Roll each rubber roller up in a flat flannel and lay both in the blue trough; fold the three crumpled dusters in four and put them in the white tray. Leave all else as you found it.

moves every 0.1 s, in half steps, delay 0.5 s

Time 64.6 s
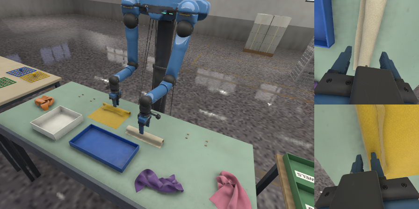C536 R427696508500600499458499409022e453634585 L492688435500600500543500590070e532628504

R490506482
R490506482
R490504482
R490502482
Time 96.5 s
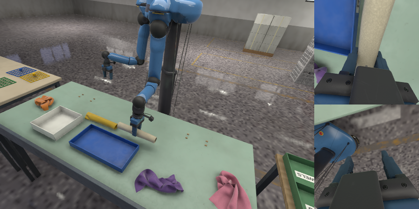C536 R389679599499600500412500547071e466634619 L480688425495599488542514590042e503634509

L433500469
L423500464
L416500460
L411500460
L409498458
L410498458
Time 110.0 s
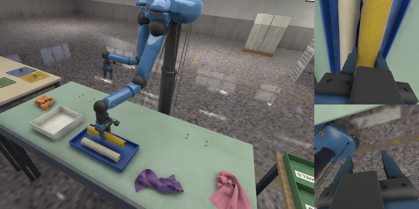C536 R389679599499600500412500547071e466634619 L434687413500600500542500591042e479621479

L502516508
L506512511
L506510511
L506510511
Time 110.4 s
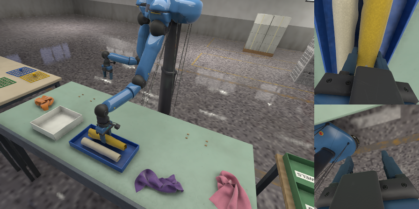C536 R389679599500600500412500547071e466634619 L434694413500600500542500591042e478621478

L503508510
L502506506
L501506504
hold
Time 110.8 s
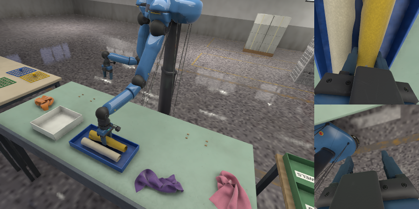C536 R389679599500600500412500547071e466634619 L434699414500600500542500591042e478621478

hold
hold
L503498501500500500505
hold
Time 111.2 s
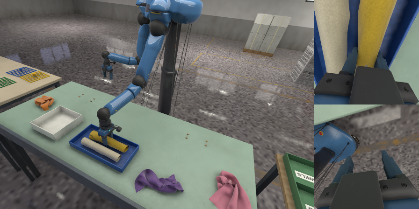C536 R389679599499600500412500547071e466634619 L435702416500600500542500591042e479622480

L500500500500500500510
hold
L500500500500500500505
hold
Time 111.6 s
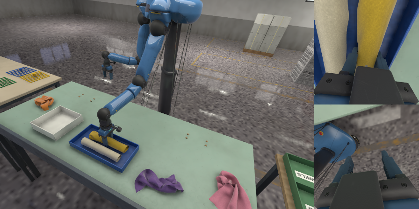C536 R389679599499600500412500547071e466634619 L435702416500600500542500591042e479622480

hold
hold
L501500502500500500506
hold
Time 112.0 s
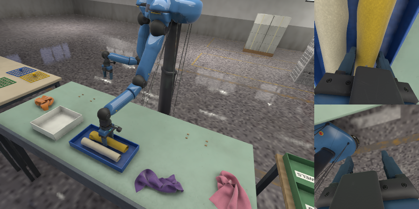C536 R389679599499600500412500547071e466634619 L435702416500600500542500591052e479622480

hold
hold
hold
hold
L500498500500500500503
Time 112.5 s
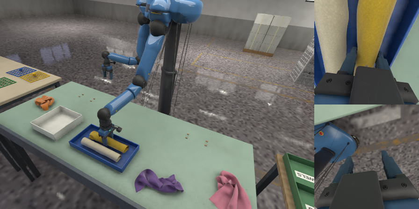C536 R389679599499600500412500547071e466634619 L435703416500600500542500591047e479622480

hold
hold
L500492500
L500482500
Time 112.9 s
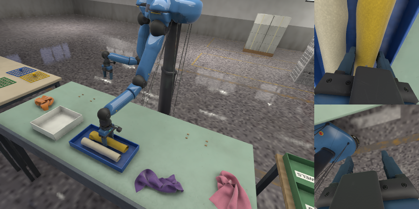C536 R389679599499600500412500547071e466634619 L435703416500600500542500591053e479622480

L500470500
L502460499
L502454499
L501452504500500500503
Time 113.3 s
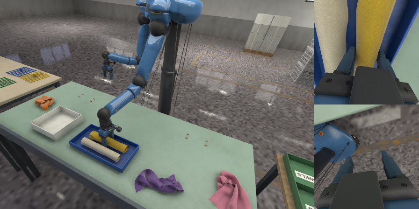C536 R389679599499600500412500547071e466634619 L435702416500600500542500591056e479622480

L504448513500496500500
L509446522502492499504
L514450529501488497500
L514456531500488500500
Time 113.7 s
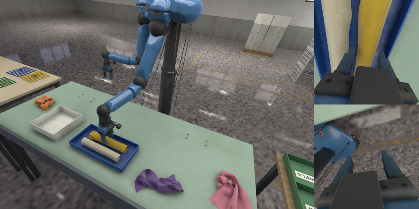C536 R389679599499600500412500547071e466634619 L435695416500600500542500591056e480623481

L511476522
hold
hold
L499500498
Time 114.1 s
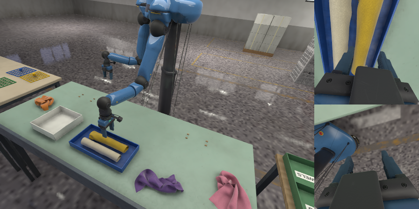C536 R389679599500600500412500547071e466634619 L436685419500600500539500592060e482625485

hold
hold
B501498502
B503494510
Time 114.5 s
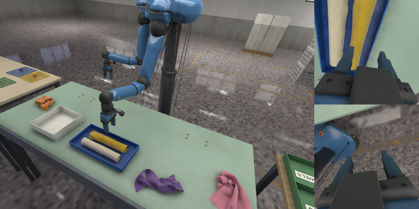C536 R389679599499600500412500547071e466634619 L438679423500600500535500594060e484627489

B505488521
B508481531
B511474541
L497498503499498498500 B514469550
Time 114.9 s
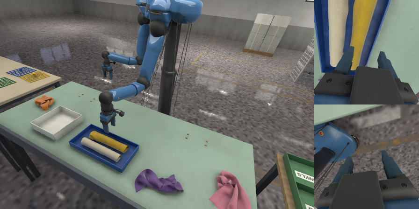C536 R389679599499600500412500547071e466634619 L438679423500600500534500594060e484627488

B517465558
L498498501500500500500 B519461565
B520457571
B522455575
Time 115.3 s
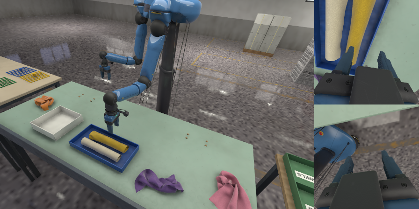C536 R383679595499600500408499540071e460634620 L446679423499600500527500596060e486627491

B523454577
B523454577
B523454576
B522456574
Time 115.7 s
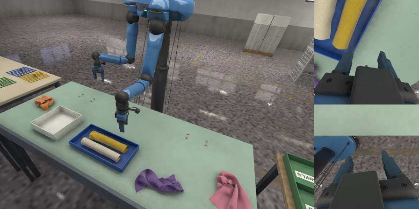C536 R369679585499600500402500522071e440634623 L462679427500600500508500600060e489627501

B520459570
B518462564
B516465558
B514470550
